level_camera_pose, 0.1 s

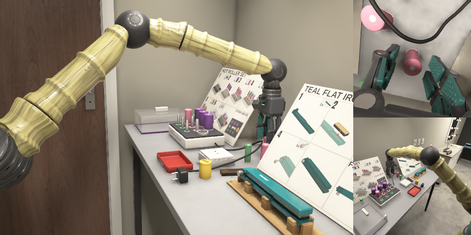R 324 329 1076, 0 100 0, -30 0 95, 53. Camera 1240, 0 23 97, 100 -1 0
R581582519500600500470500595053

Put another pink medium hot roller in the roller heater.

R581582519500600500470500595013
